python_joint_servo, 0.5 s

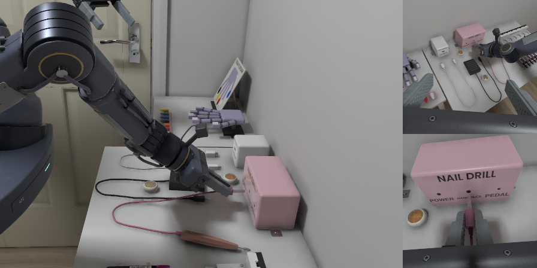R joints -11 59 13 98 44 -41 125, 622 -1 55, 80 11 -60, 13 -99 0, 14. L joints 1 -38 -9 123 14 54 132, 315 251 366, 68 -41 -61, -46 -88 7, 110. Torso joints 490. Camera 564 -756 572, -1 89 -45, 100 4 6
right.servo_j([-0.200, 1.036, 0.224, 1.718, 0.771, -0.708, 2.184])
right.gripper.move(0.014)
left.servo_j([0.012, -0.658, -0.153, 2.140, 0.243, 0.938, 2.311])
left.gripper.move(0.110)
torso.move(0.490)

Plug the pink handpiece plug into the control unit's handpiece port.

right.servo_j([-0.201, 1.054, 0.216, 1.665, 0.791, -0.679, 2.154])
right.gripper.move(0.000)
